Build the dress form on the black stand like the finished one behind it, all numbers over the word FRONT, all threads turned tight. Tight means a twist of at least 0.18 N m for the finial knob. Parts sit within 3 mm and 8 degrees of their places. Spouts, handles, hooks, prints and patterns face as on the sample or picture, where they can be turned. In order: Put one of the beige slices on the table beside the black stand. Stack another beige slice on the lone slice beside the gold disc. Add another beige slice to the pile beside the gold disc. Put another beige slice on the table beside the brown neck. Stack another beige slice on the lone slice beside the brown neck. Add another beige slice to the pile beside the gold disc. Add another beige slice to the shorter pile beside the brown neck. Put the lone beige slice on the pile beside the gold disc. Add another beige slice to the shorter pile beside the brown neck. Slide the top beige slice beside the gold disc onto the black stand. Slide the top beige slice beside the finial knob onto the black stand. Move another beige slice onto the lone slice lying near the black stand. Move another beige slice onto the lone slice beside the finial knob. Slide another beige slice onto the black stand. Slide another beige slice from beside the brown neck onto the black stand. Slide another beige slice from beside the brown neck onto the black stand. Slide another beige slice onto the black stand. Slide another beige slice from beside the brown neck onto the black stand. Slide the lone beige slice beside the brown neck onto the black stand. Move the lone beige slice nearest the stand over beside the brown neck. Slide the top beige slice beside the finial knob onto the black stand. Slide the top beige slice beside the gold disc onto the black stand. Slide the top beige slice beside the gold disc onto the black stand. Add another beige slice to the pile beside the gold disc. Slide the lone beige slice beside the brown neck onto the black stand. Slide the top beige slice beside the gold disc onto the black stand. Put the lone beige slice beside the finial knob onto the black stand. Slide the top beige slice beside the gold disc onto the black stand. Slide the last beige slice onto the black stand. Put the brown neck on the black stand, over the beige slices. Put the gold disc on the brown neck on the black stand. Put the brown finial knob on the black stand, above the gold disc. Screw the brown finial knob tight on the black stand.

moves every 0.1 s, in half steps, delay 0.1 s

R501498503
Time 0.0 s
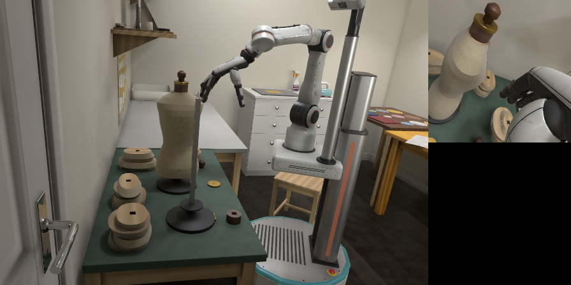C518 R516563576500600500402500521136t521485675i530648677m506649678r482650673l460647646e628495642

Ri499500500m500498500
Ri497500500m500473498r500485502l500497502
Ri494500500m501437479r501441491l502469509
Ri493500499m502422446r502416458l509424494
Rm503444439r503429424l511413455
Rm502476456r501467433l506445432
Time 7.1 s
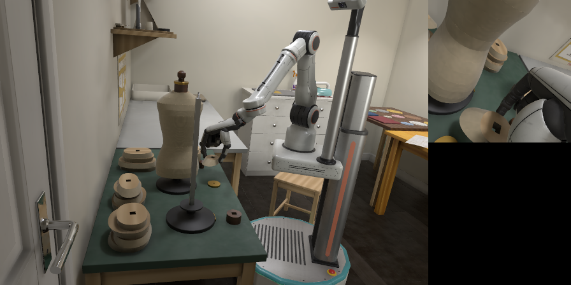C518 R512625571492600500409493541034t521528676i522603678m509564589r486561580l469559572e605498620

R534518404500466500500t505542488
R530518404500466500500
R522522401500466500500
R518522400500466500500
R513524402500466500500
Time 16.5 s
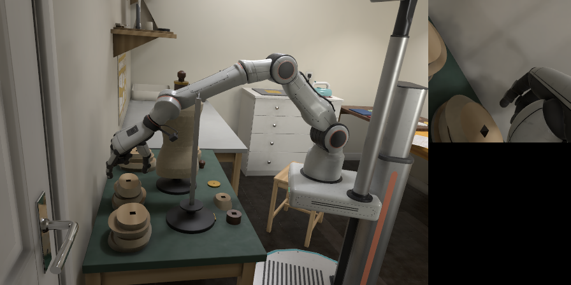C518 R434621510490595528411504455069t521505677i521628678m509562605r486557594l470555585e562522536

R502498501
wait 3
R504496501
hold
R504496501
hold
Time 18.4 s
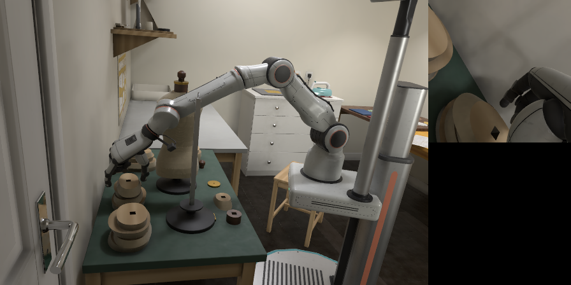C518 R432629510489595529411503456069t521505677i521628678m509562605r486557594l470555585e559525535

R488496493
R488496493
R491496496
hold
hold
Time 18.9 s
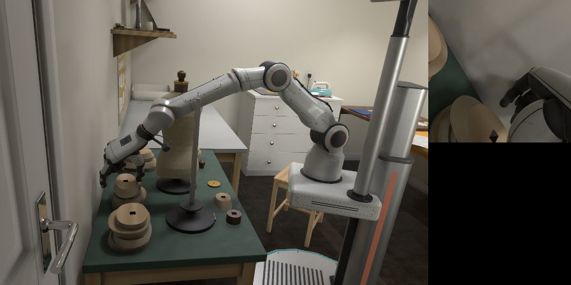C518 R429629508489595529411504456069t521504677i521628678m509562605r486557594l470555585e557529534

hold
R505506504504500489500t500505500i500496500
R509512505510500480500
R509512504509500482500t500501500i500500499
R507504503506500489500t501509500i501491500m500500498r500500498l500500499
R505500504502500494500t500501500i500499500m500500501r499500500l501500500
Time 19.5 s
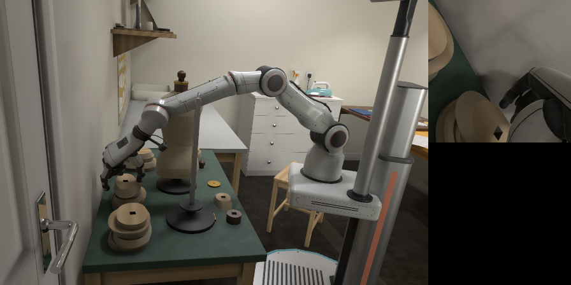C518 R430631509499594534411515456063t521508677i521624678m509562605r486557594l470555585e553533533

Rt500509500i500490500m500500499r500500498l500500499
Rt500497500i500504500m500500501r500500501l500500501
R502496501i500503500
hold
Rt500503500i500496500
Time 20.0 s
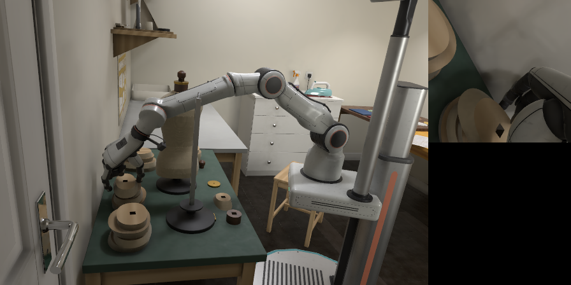C518 R431632509502594535412518456057t521513677i522620678m509562605r486557593l470555584e552535532

Rt500510500i500489500
Rt500512500i500488500
Rt500511500i500488500
Rt500503500i500496500r500500499l501500499
Rt501512499i501487499m500500496r500500496l501501497
Rt501522497i502478497l501501496
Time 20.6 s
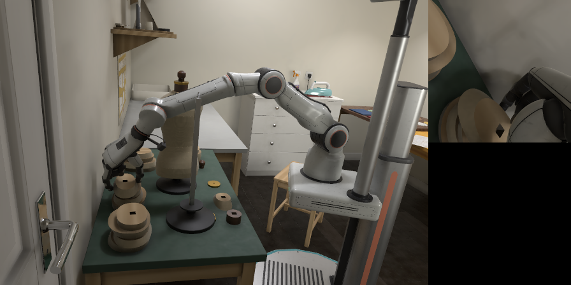C518 R431632509501594535412518456051t521516677i521615678m509562605r486557594l470555585e552535532

Rt501524497i502477497m500500495r500500496l501501496
Rt501526496i502475496m500500495r500500496l501501496
Rr500500496
Rm500500496r500501496l500500497
Rm500500496r500501496l500500497
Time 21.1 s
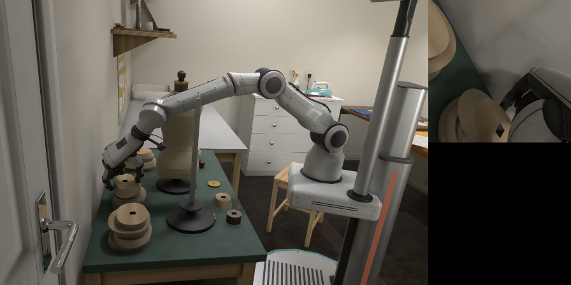C518 R431632509501594535412517456050t521517677i521614678m509562598r486557587l470557579e552535532

hold
Rm500500496r499501496l500501497
Rm500500496l500501497
R502494501
R502478501m500501497r500502498l500501498
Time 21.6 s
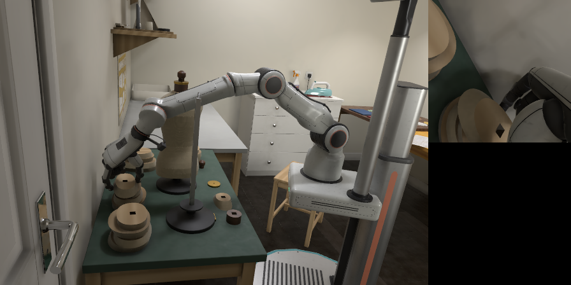C518 R431632509501594535412517456050t521517676i521614678m509562592r486558582l469558574e552535532

R506460502500502500500
R516452502499516497500
R530460500496530492500m500501500r499502499
R534474500495536492500
R534486500495536492500
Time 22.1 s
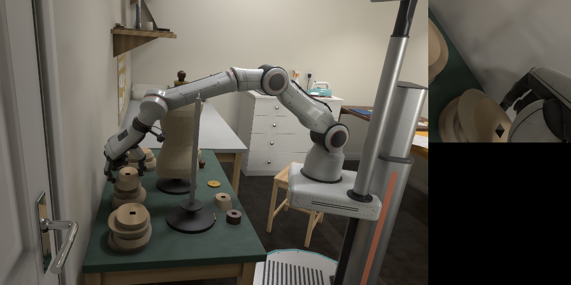C518 R434624509507594533408519466050t521517676i521614678m509563589r486560580l469559572e555532532

R536494501495536492500
R536496501495536492500
R537494503495538492500
R537496503495538490500
R537496503495536490500
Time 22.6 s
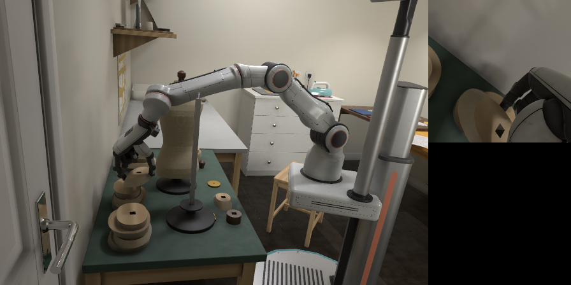C518 R444622508523595521403524498050t521517676i521614678m509564589r485561580l469559572e557529531

R537496503495536490500
R537496503495536492500
R537498503496536492500
R538498506497536490500
R539500504497536490500
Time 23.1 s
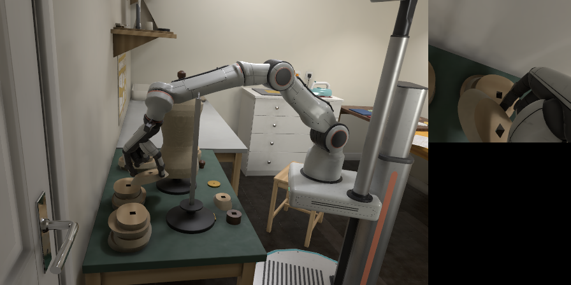C518 R454621508535593506410532529050t521517676i521614678m509564589r485561580l469559572e559527531

R539500504497536490500
R539500504497536490500
R539500504497538490500
R540500502497538490500
R540500502499536491500
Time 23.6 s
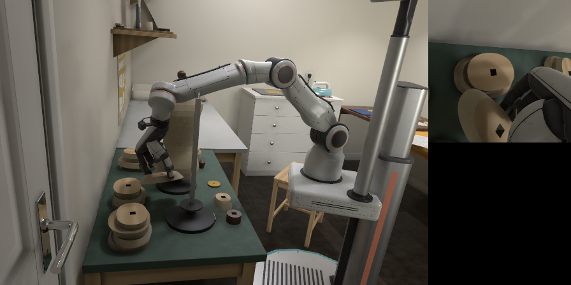C518 R464621508541591490427539556050t521517676i521614678m509564589r485561580l469559572e561525532

R542500503499536491500
R542500503501536492500
R544500504501536492500
R547500507501536492500
R550500510503536493500
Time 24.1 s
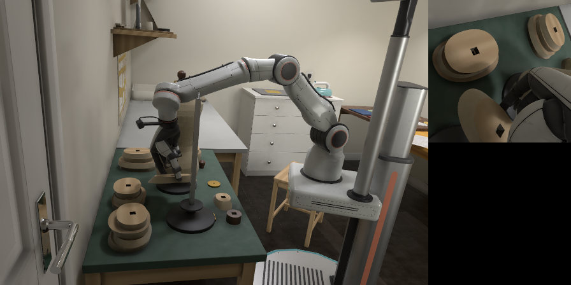C518 R474621508540588475454543577050t521517676i521614678m509564589r485561580l469559572e563522532

R551500513505536493500
R553500513505536491500
R553500518505536491500
R556502521507536492500
R558504522508536495500
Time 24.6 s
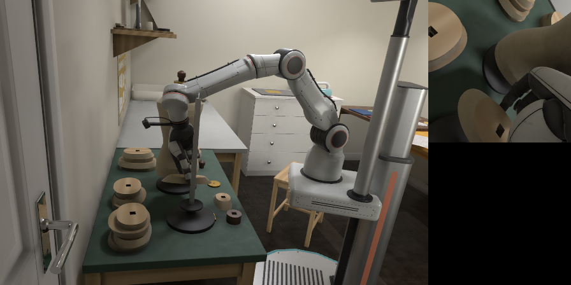C518 R487622510534587465486542590050t521517676i521614678m509564589r485561580l469559572e568517534

R558508522508536495500
R558512522509536493500
R555514523511536493500
R555516523511534493500
R556518521511534493500
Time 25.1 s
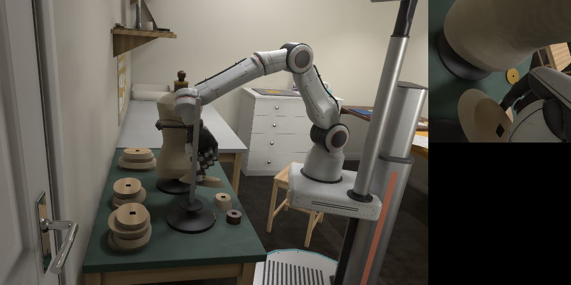C518 R502625515525589461519534592050t521517676i521614678m509564589r485561580l469559572e574511537

R556518521513534494500
R556518521513534494500
R558522522513536494500
R556526521513534494500
R545534517511526493500
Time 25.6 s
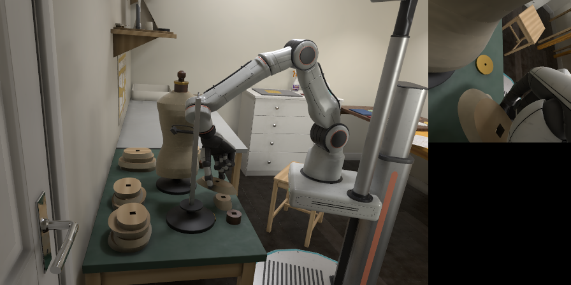C518 R516630521516592465550523583050t521517676i521614678m509564589r485561580l469559572e579508539

R532540512506520496500
R519538507503510497500
R509532505
R503520503500500500500
R501510503
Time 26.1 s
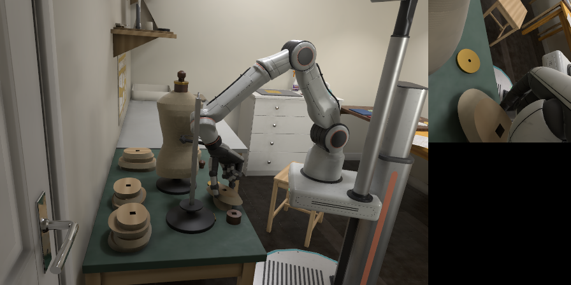C518 R523640524513594468563517576050t521517676i521614678m509564589r485561580l469559572e576510538

R502502501
R502500501500500500500
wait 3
Rt501519498i502481498
R502498501501500503500t500507500i500494500
Rt500499500i500501500
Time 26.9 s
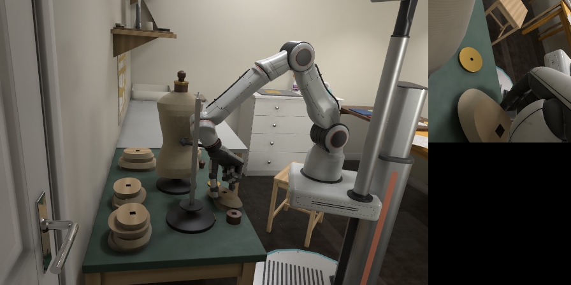C518 R523642524513594468563517576051t521517676i521614678m509564589r485561580l469559572e575510538

R502498501501500503500t500499500i500501500
R502498501503502503500t500498500i500502500
R502492501t500498500i500502500
R504476501t500495500i500505500m500499502r500499502l500499502
R503454503499498502500t500491500i500510500m500499508r500500505
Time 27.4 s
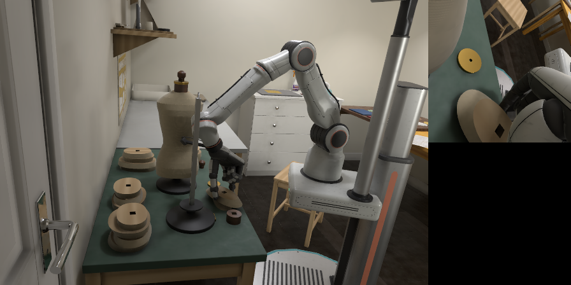C518 R523641524511595470563516576055t521514677i521617678m509564589r485561580l469559572e577510538

R507422511504494508500t501487500i501514500m500497511r500498505l501497507
R511400523508488514500t501484500i501517500m500498510r500497509l501499504
R515396540509482521500t500483500i500513501m500500508l502497505
R514404554511480523500t500484499i500513499r500501505l502498504
R510410570509482522500t500490498i500510498m500501503r500500503l501498504
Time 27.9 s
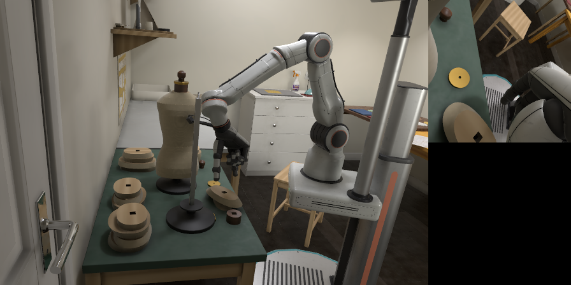C518 R524621529503597475555520581084t521494677i521638678m509561602r486557589l469556579e594500542

R502420580507484520500r500500503
R492432591506486517500m500500501l500500502
R482446598505486515500r500499502
R473462601505488510500l501501502
R465478604506488507500
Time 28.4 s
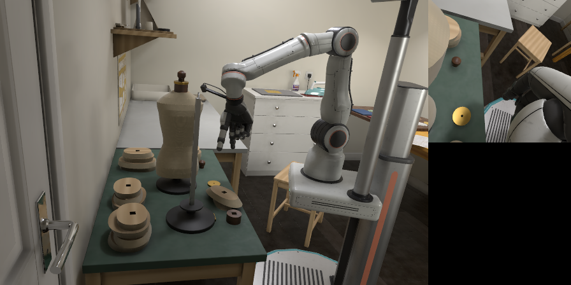C518 R522601550489597478538525589099t521484675i521648676m509562605r486557593l470554583e617495551

R454494605507488505500
R449508603507488503500
R444518599509488499500
R441524595510488497500
R438532592510488497500
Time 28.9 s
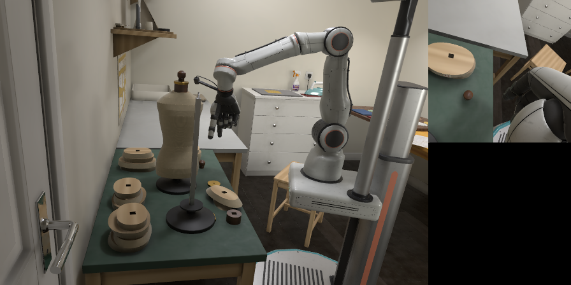C518 R510600577489597480526522594099t521484675i521648676m509562605r486557594l470555585e611495553

R438536590511486498500
R437538588513484499500
R438540586513484499500
R439544584513484499500
R436546585513484499500
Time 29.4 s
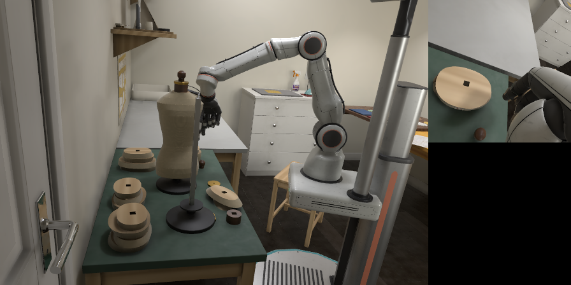C518 R494610601496599487514513598099t521484675i521648676m509562605r486557594l470555585e591501558

R437546581513484499500
R439548577513484499500
R453548562511488500500
R470546540508492501500
R486536520
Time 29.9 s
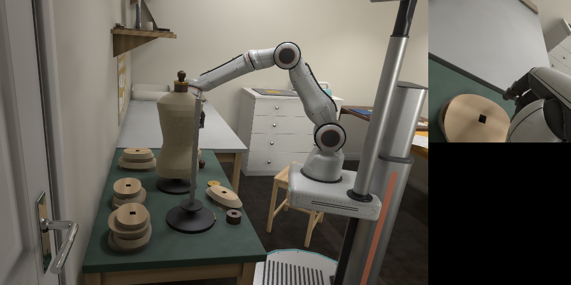C518 R478623621501600496500504600099t521484675i521648676m509562605r486557594l470555585e573512566

R495528509504498501500
R499514504
hold
R501500498501500503500
R503498499
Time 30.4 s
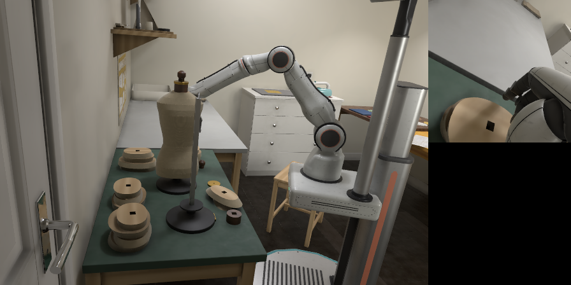C518 R476629625501600498498502600099t521484675i521648676m509562605r486557594l470555585e569515568

hold
hold
R502500501
hold
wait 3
R501510498t500509502i500497501
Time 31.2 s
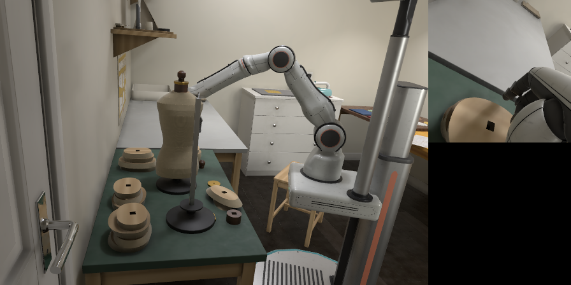C518 R476629624500600499498501600099t521484675i521648676m509562605r486557594l470555585e569515568

R499522497t500515502i500492502
R498528499t500517501i500489501
R500522500t500512500i500489501
R502516501t500499500i500495500
R504514501t501515502i500486503m500500498r500501498l500501498
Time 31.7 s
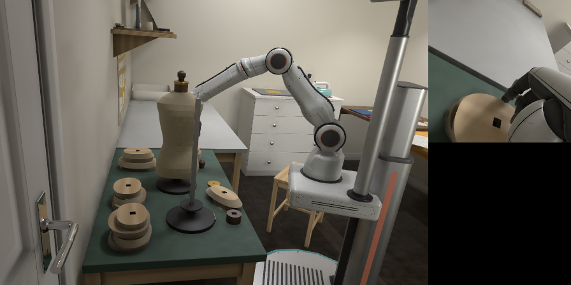C518 R475634624500600499498501600082t521498676i521639677m509562605r486557594l470555585e567517568

Rt501533502i501469504m500499495r500500496l500500496
Rt502548499i502457502r500500496l501500496
Rm500500495r500500496l501501496
Rt502546498i502456501m500500495r500500496l501501496
R503496499r500500496
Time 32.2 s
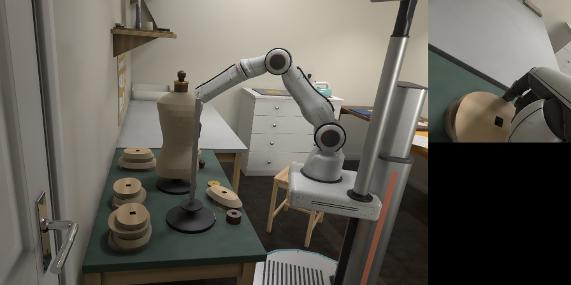C518 R475635624500600499498501600080t521499677i521638678m509561599r486557589l470556580e567518568

R503480499m500500496r500501496l500501497
R508462496m500500496r500501496l500501497
R537454480499494504500
R572460461495488507500m500501496r500501496l500501497
R593472452495484509500
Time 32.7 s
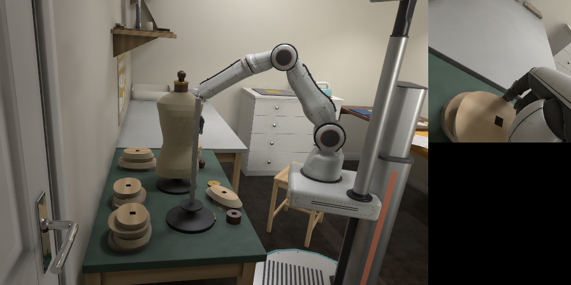C518 R478630622499600498496502600079t522499677i521638678m509561593r486558584l470557575e572513567

R599486447493484508500
R598496443491484507500t501545498m500502498r499502498l500501499
R594496437491484507500
R587496428493484506500
R576498417497484503500
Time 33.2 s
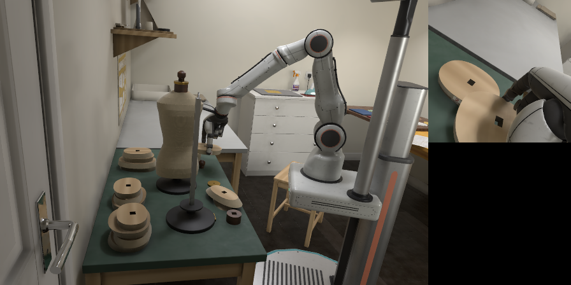C518 R505626605491599492479506598081t521499677i521638678m509564589r486560580l469559572e599498559

R559500407498484499500
R542500398500486496500
R529500394500486494500
R520498390500488494500
R516498389500488494500
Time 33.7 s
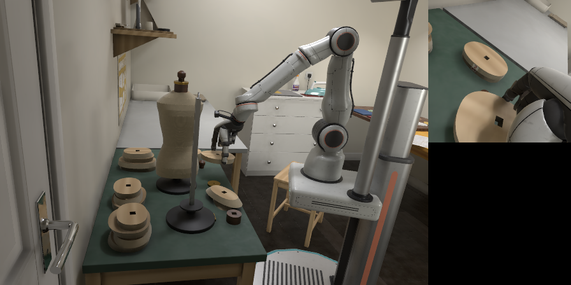C518 R517626582492599492467505594081t521499677i521638678m509564589r486560580l469559572e618495552

R514498388500488494500
R514500388500486494500
R513502385502486494500
R511502386502486494500
R509502386500488494500
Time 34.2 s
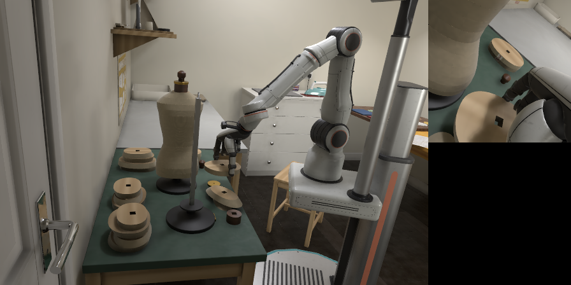C518 R522626552496600496457502590081t521499677i521638678m509564589r486560580l469559572e619495550

R509502386500488494500
R510506388500488496500
R507520413500490496500
R505532442499494497500
R500536470
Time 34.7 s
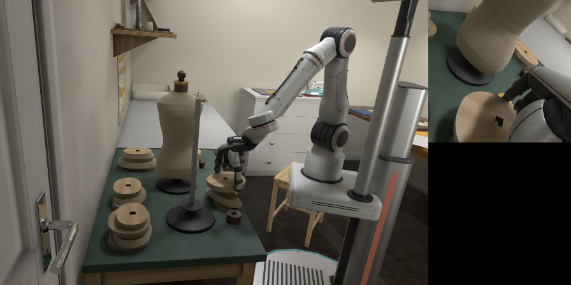C518 R525629523500600500448500586081t521499677i521638678m509564589r486560580l469559572e611496543

R499530491496498499500
R500520500
R502512501
hold
hold
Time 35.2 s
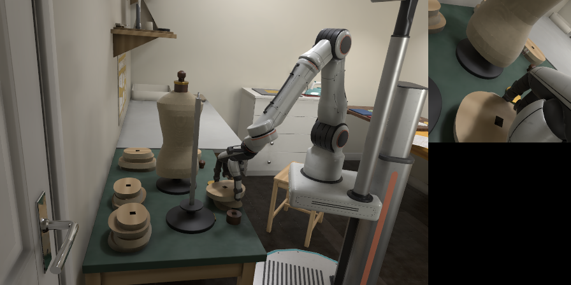C518 R525635520501600499447501585081t521499677i521638678m509564589r486560580l469559572e606497539

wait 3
R499500502
hold
R499500502
hold
hold
R501500503
Rt500523501i501478503
R501500503499500502500t500501500i500499500
R501500503499500504500t500499500i500501500
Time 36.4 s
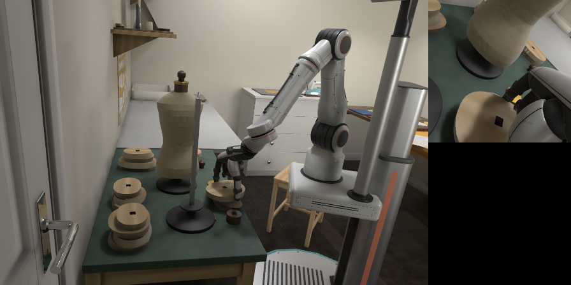C518 R524635521500600499447501585082t521498677i521638678m509564589r486560580l469559572e605498539

Rt500499500i500501500
R502498501499500504500t500499501i500501501
Rt500499500i500501500
R501486503497500501500t500492500i500505499m500498506r500500504l501498503
R501466503t501492499i501506498m500497510r500498505l501496505
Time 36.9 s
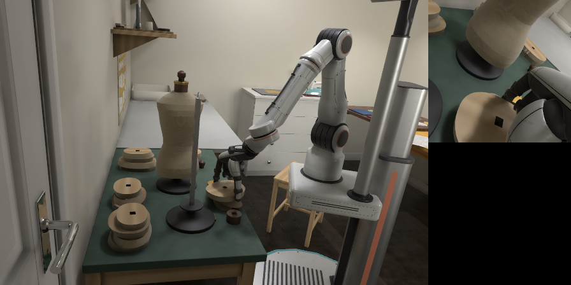C518 R525635520498600498447501585087t521495677i521642678m509564589r486560580l469559572e606497539

R492442499498496499500i500504499m500497511r501496507l501497508
R472420494498490499500t500499500i500499501m500500509r500498508
R455410489497486501500m500501506l501499504
R443414487496482500500m500501504r499501505l501500502
R437420485494480498500r500500503l500500503
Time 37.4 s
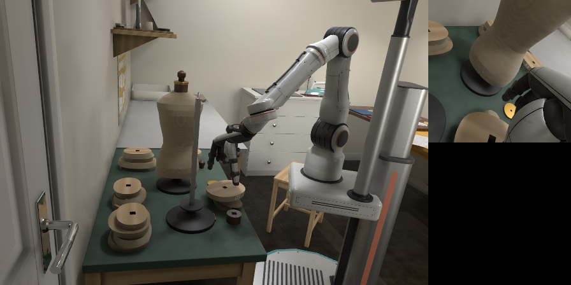C518 R518617518498600495441503580095t521488676i521645677m509562604r486557591l470555581e614495545

R434418484494478500500r500500503l500500502
R435418484496478500500m500500501l500500502
R435418484495478502500
R430424487495480502500
R426428487496478500500
